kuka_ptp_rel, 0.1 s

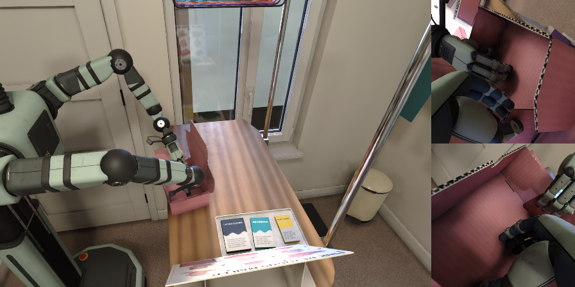R joints 95 3 32 59 -2 -41 -96, 540 -6 876, 1 -4 -100, -16 99 -4, 58, tips 12 5 104, 17 75 105, 3 75 105, -10 75 102. L joints 115 11 2 98 -31 1 -90, 526 131 910, 30 5 -95, -19 98 -1, 14, tips 13 -26 104, 18 -53 105, 4 -52 105, -11 -51 102. Torso joints 809. Base. Camera 511 -703 1661, 16 78 -60, 98 -19 1

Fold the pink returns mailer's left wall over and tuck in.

R: GRIP(61.3)
R: SET_index({index_x 0.0, index_y -1.0, index_z -0.1})
R: SET_middle({middle_x 0.9, middle_y -1.0, middle_z 0.4})
L: PTP_REL {A1 0.28, A2 0.77, A3 -0.81, A4 1.25, A5 -0.62, A6 0.34, A7 -1.26}
L: GRIP(32.5)
L: SET_thumb({thumb_x 0.0, thumb_y 3.8, thumb_z 0.0})
L: SET_index({index_x 0.0, index_y -3.9, index_z 0.2})
L: SET_middle({middle_x 0.0, middle_y -3.5, middle_z 0.0})
L: SET_ring({ring_x 0.0, ring_y -1.3, ring_z 0.0})
